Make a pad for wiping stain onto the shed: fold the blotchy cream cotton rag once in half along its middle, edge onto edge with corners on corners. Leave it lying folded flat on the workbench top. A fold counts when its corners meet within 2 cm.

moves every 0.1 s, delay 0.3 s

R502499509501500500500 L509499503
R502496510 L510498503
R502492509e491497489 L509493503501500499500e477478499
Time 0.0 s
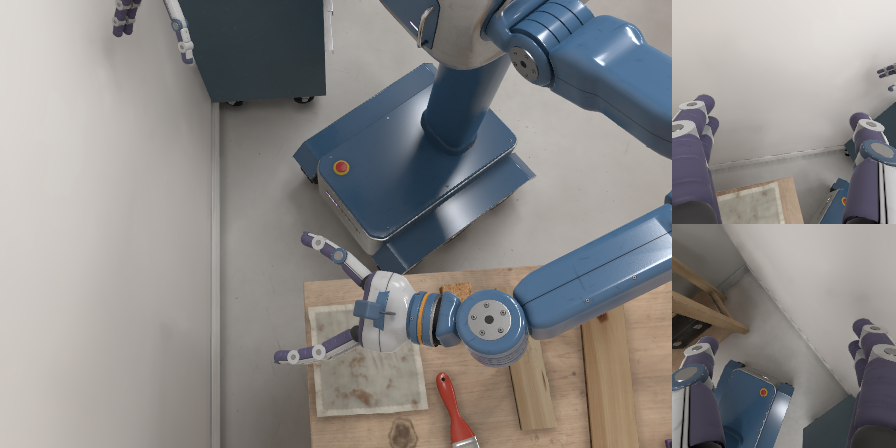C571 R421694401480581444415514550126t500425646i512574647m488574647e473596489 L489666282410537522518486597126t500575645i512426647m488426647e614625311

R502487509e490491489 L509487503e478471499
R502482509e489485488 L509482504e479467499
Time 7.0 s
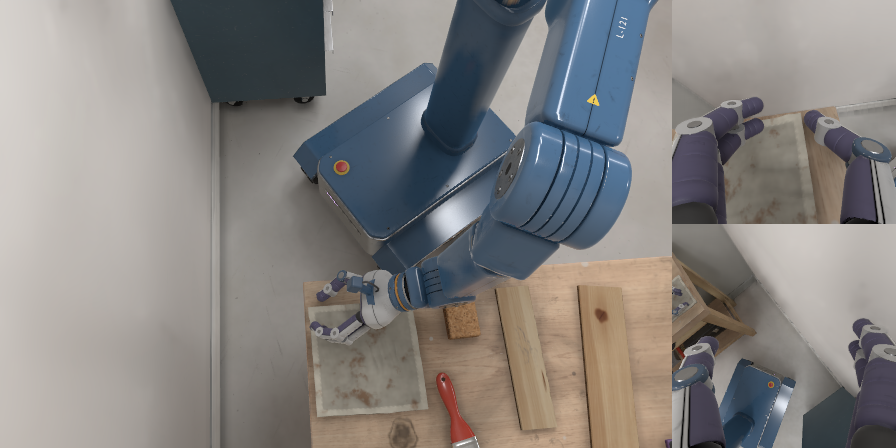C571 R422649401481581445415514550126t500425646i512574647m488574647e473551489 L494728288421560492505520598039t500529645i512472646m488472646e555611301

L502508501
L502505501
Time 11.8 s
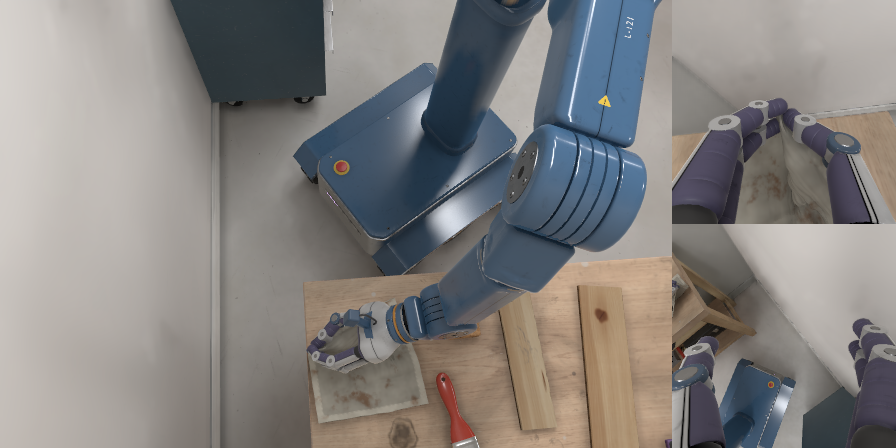C571 R421649401481581445415514550126t500425646i512574647m488574647e473551489 L493724272421559484499525597000t500507647i512495647m488492648e558610300

L503514474510487503500
L502515483508489503500
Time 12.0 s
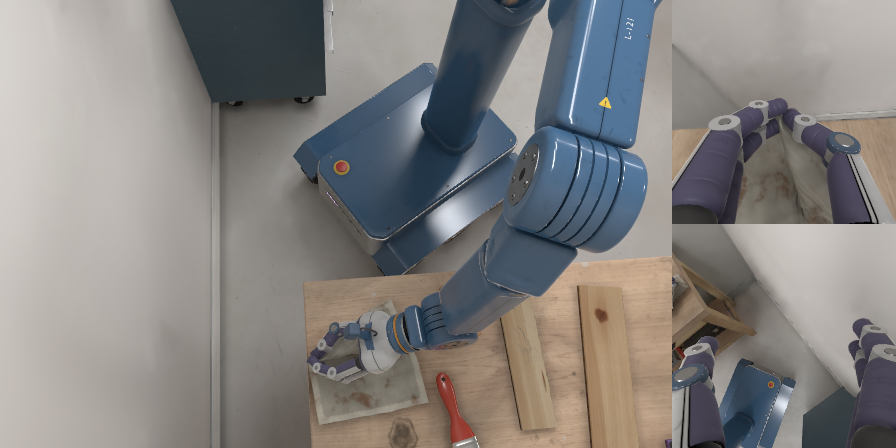C571 R421649401481581445415514550126t500425646i512574647m488574647e473551489 L493724267421559483494520598000t500507647i512495647m488492648e558612300

L503514491506491503500
L503509496504494502500
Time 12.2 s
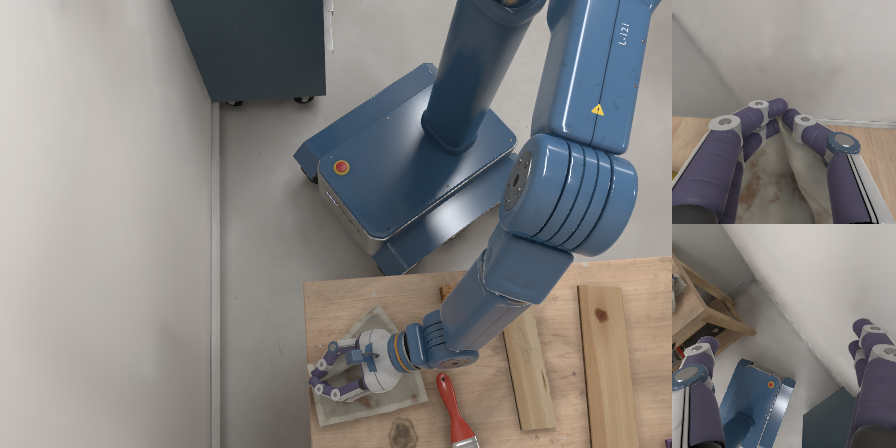C571 R421649401481581445415514550126t500425646i512574647m488574647e473551489 L494726259421559480484511598000t500507647i512495647m488492648e557615300

L503505499502496501500
hold
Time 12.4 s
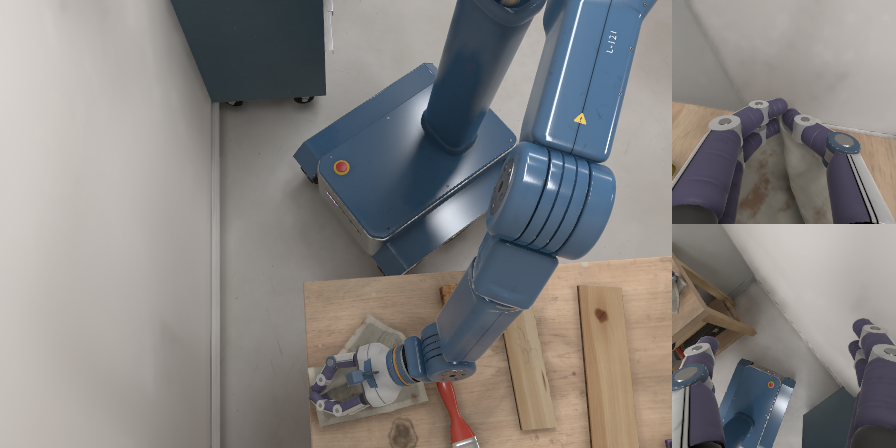C571 R421649401481581445415514550126t500425646i512574647m488574647e473551489 L494730255422558478476504597000t500507647i512495647m488492648e556620301

hold
hold
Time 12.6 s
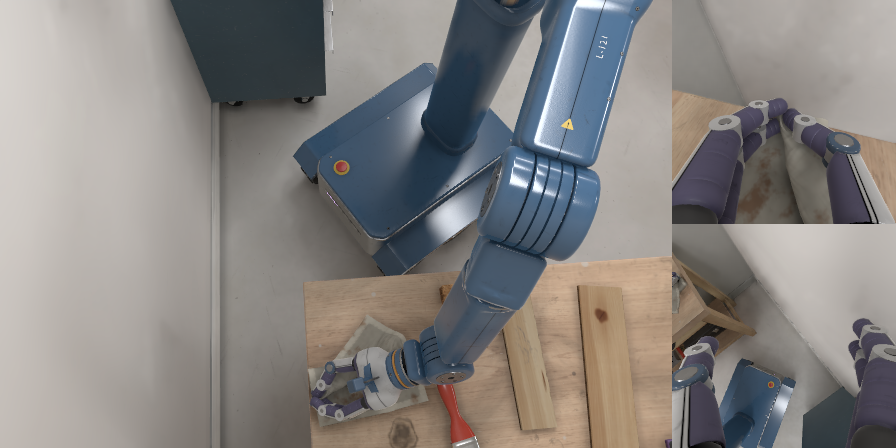C571 R421649401481581445415514550126t500425646i512574647m488574647e473551489 L494732254422558476471500596000t500507647i512495647m488492648e554624301

hold
hold
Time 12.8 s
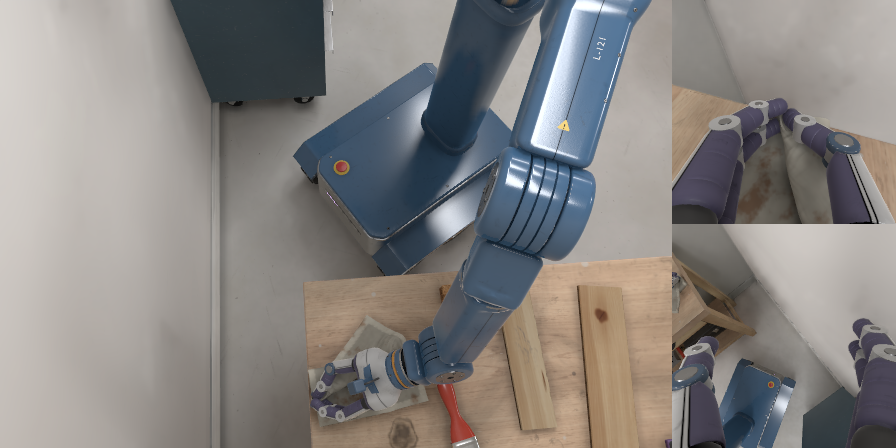C571 R421649401481581445415514550126t500425646i512574647m488574647e473551489 L494733253422558475470500595000t500507647i512495647m488492648e554624301

L502498501
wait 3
L503498500t500487493i500507496m500512494
L503498499t500501497i500495499m500499497
L503496499t500517499i500482500m500485498
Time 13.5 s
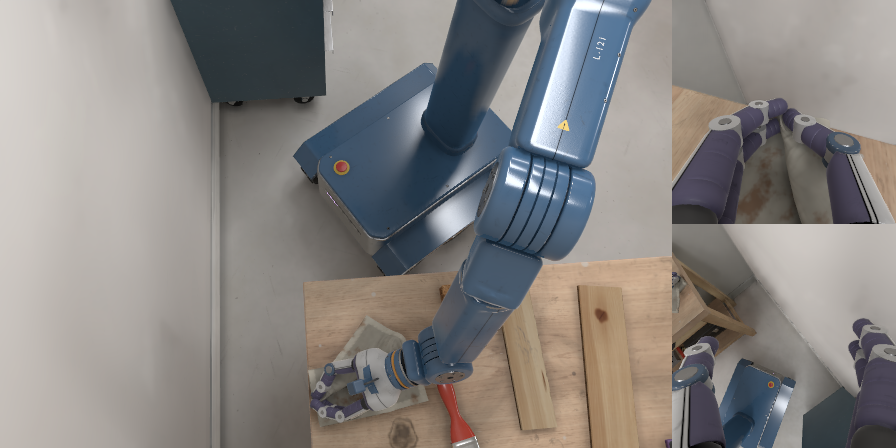C571 R421649401481581445415514550126t500425646i512574647m488574647e473551489 L494733253422558475469500595000t500507647i512495647m488492648e554624301

L503494500499499499500t500522500i500478501m500481499
L505490502498497498500t500521500i500481500m500481500
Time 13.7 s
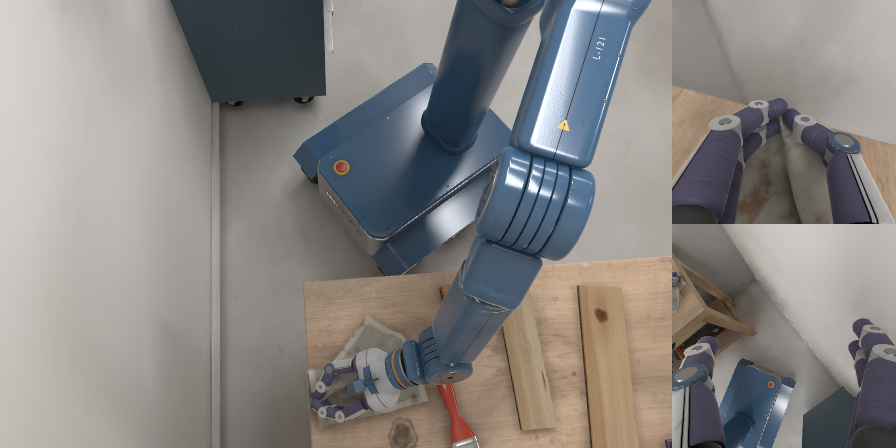C571 R421649401481581445415514550126t500425646i512574647m488574647e473551489 L494733253422558475470500595000t500507646i512495647m488492648e554624301

L507486505498496497500t500510500i500490500m500490500
L511484512497495496500t500503500
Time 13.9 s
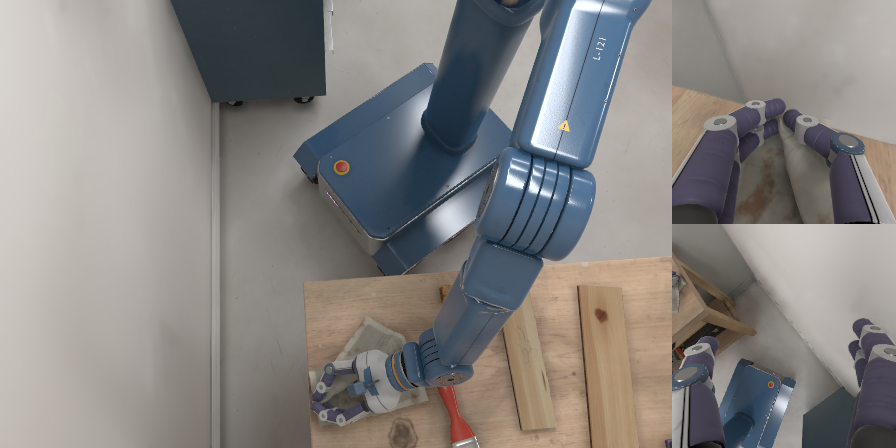C571 R421649401481581445415514550126t500425646i512574647m488574647e473551489 L494732252422558475469500595012t500515645i512486646m488485646e554624301

L516484520496494496500
L521486528496494496500
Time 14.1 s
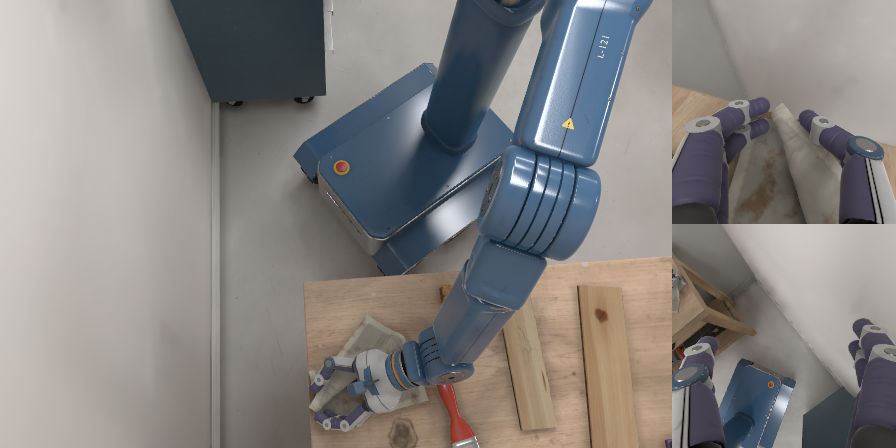C571 R421649401481581445415514550126t500425646i512574647m488574647e473551489 L494731252423558473468501595033t500526646i512476647m488475646e555622301

L524489535496494495500m500501500
L526493541496494495500
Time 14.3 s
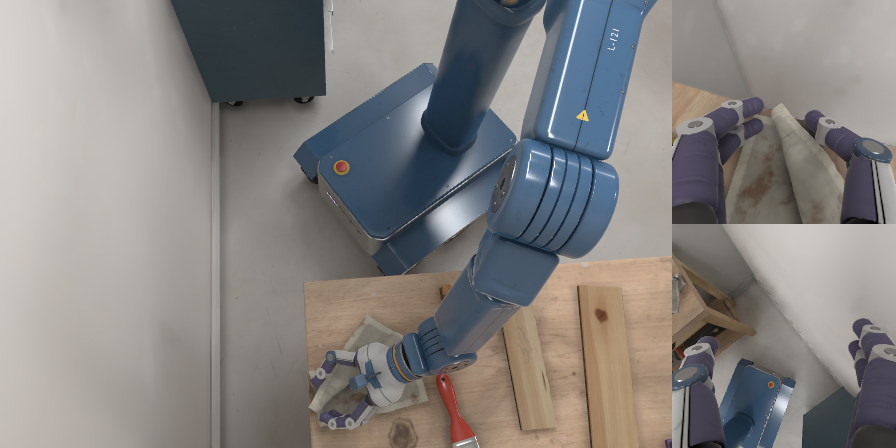C571 R421649401481581445415514550126t500425646i512574647m488574647e473551489 L496728254426560469464504593040t500530645i512472646m488472646e556616300

L528496544496494496500
L526499539497495496500
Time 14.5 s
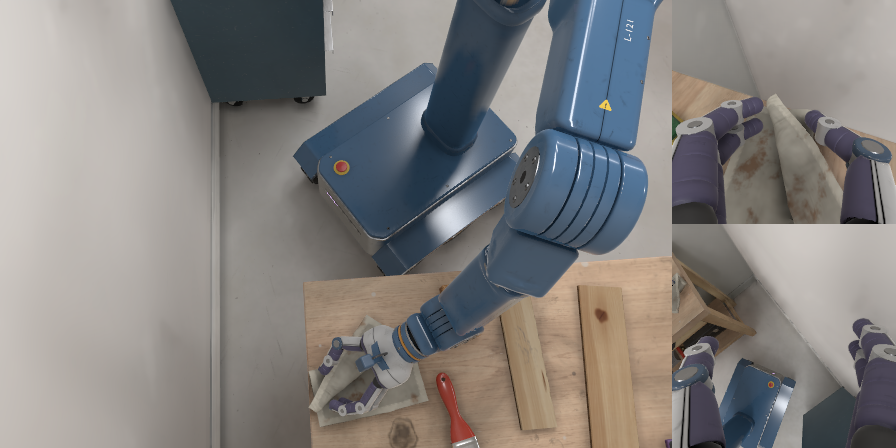C571 R421649401481581445415514550126t500425646i512574647m488574647e473551489 L500725260430561463460508591040t500529646i512472647m488471646e560610299

L522501532497496497500
L515502522498498498500
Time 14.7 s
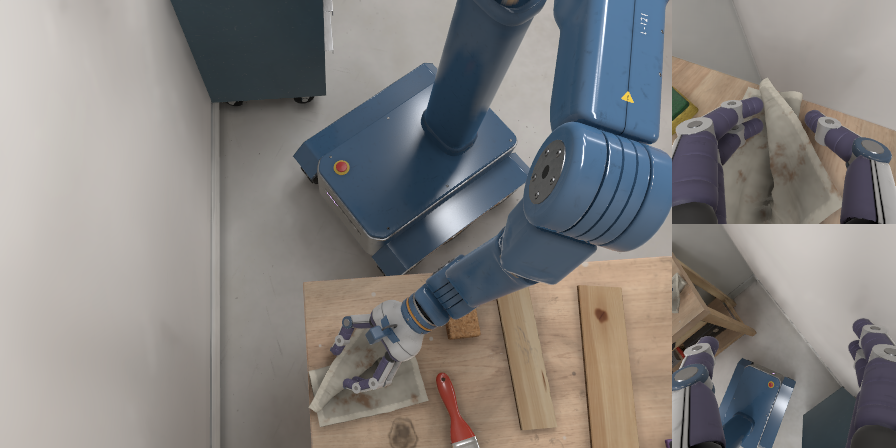C571 R421649401481581445415514550126t500425646i512574647m488574647e473551489 L506724269434562458456513589040t500529646i512472647m488472646e562607299

L510502514499499499500
L505500507
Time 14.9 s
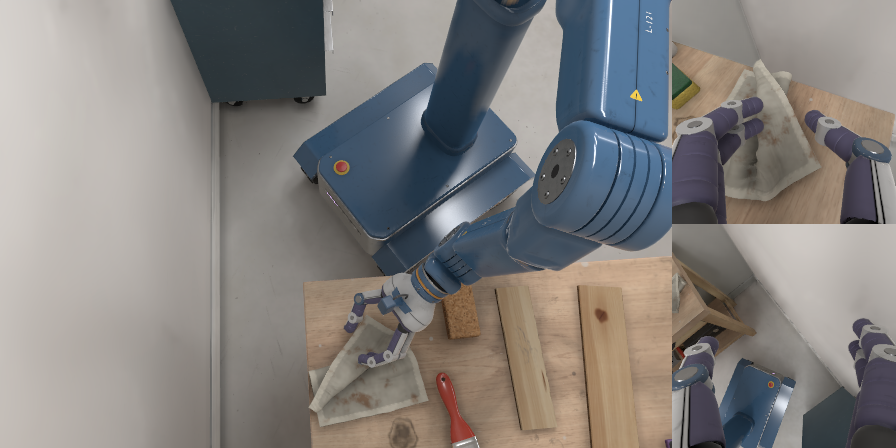C571 R421649401481581445415514550126t500425646i512574647m488574647e473551489 L511723277438563454452516586040t500529646i512472647m488472646e564606299

hold
hold
